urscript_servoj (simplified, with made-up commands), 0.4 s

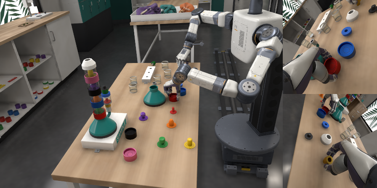R joints 89 71 -109 134 -126 44 -143, 419 -190 35, 0 0 -100, 77 64 0, 31, tips 15 24 124, 24 70 125, 6 70 125, -10 40 66, -21 39 59. L joints 51 38 -48 91 77 -70 -29, 581 146 25, 0 0 -100, -41 91 0, 58, tips 15 -11 125, 23 -84 125, 7 -84 125, -10 -40 66, -21 -39 60. Torso joints 540. Camera 861 1354 756, -6 -87 -49, -99 13 -10
right: servoj([1.5526, 1.2372, -1.8973, 2.3397, -2.1997, 0.7711, -2.4981])
right: rq_move(174)
right: set_thumb([0.015, 0.024, 0.124])
right: set_index([0.024, 0.070, 0.125])
right: set_middle([0.006, 0.070, 0.125])
right: set_ring([-0.010, 0.040, 0.066])
right: set_little([-0.021, 0.039, 0.059])
left: servoj([0.8877, 0.6701, -0.8433, 1.5828, 1.3465, -1.2300, -0.5056])
left: rq_move(101)
left: set_thumb([0.015, -0.011, 0.125])
left: set_index([0.023, -0.084, 0.125])
left: set_middle([0.007, -0.084, 0.125])
left: set_ring([-0.010, -0.040, 0.066])
left: set_little([-0.021, -0.039, 0.060])
set_torso([0.540])

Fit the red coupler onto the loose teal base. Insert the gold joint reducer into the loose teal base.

right: rq_move(205)
right: set_thumb([0.015, 0.031, 0.125])
right: set_index([0.024, 0.064, 0.125])
right: set_middle([0.006, 0.064, 0.125])
right: set_little([-0.021, 0.039, 0.060])
left: rq_move(150)
left: set_thumb([0.015, -0.015, 0.125])
left: set_index([0.023, -0.079, 0.125])
left: set_middle([0.007, -0.079, 0.125])
